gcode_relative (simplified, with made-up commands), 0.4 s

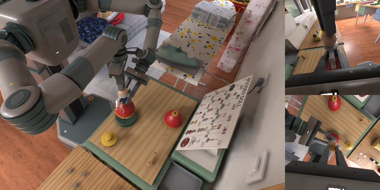R 514 -98 1065, 0 0 -100, 25 -97 0, 23. L 515 -99 955, -15 -86 -49, -98 17 0, 38. Base. Camera 802 -530 1664, -24 56 -80, 92 40 1

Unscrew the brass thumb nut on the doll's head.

T1 G91 G1 X-0.1 Y-0.2 Z0.0 A0.5 B-0.1 C21.8 S38.5
T2 G91 G1 X0.0 Y-0.3 Z0.0 A0.0 B0.0 C0.0 S28.9
